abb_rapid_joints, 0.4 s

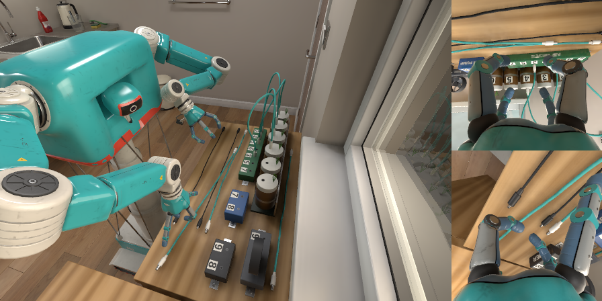R joints 80 54 -105 120 68 -59 94, 363 -207 51, 7 0 -100, 99 -9 7, 15, tips 0 -14 111, 95 0 110, 0 14 111, -96 0 109. L joints 56 37 -79 141 21 -109 53, 345 128 137, 63 -1 -78, -50 76 -41, 72, tips 0 42 123, 42 0 123, 0 -43 123, -43 0 123. Torso joints 472. Base. Camera 628 -539 672, -24 72 -66, 96 29 -4
T_ROB_R: MoveAbsJ [80.2,53.8,-104.7,120.1,67.7,-59.1,94.4], vmax, fine, tool0;
T_ROB_R: g_MoveTo 15.4;
T_ROB_R: Set_thumb [0.0,-14.4,111.1];
T_ROB_R: Set_index [95.1,0.0,109.6];
T_ROB_R: Set_middle [0.0,14.4,111.4];
T_ROB_R: Set_ring [-95.5,0.0,109.0];
T_ROB_L: MoveAbsJ [56.0,37.3,-78.9,141.5,21.5,-109.2,52.6], vmax, fine, tool0;
T_ROB_L: g_MoveTo 71.8;
T_ROB_L: Set_thumb [0.0,42.4,123.4];
T_ROB_L: Set_index [42.4,0.0,123.3];
T_ROB_L: Set_middle [0.0,-42.8,123.5];
T_ROB_L: Set_ring [-42.8,0.0,123.2];
Set_torso [471.9];
Set_base [0.0,0.0,0.0];

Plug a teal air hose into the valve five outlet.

T_ROB_R: MoveAbsJ [79.9,46.7,-102.2,118.5,65.3,-62.7,103.1], vmax, fine, tool0;
T_ROB_R: g_MoveTo 15.6;
T_ROB_R: Set_thumb [0.0,-15.0,111.5];
T_ROB_R: Set_index [97.6,0.0,108.0];
T_ROB_R: Set_middle [0.0,14.4,111.5];
T_ROB_R: Set_ring [-95.7,0.0,108.5];
T_ROB_L: MoveAbsJ [56.0,36.9,-78.5,141.3,22.1,-109.3,52.6], vmax, fine, tool0;
T_ROB_L: Set_thumb [0.0,42.6,123.4];
T_ROB_L: Set_index [42.7,0.0,123.3];
T_ROB_L: Set_middle [0.0,-43.1,123.5];
T_ROB_L: Set_ring [-43.1,0.0,123.2];
Set_base [0.1,0.0,0.0];
